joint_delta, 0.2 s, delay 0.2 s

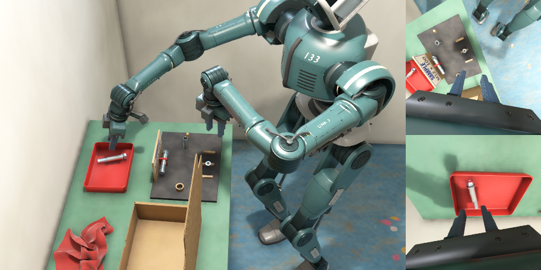R joints 71 21 -70 47 -123 73 -140, 676 -237 93, 30 -8 -95, 26 97 0, 34. L joints 88 16 -81 100 -90 98 -73, 402 -2 236, -1 -1 -100, -39 92 -1, 34. Torso joints 431. Base. Camera 919 1006 1413, -29 -62 -73, -89 45 -2

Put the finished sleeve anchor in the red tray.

R507615516751511614603500 B500500500
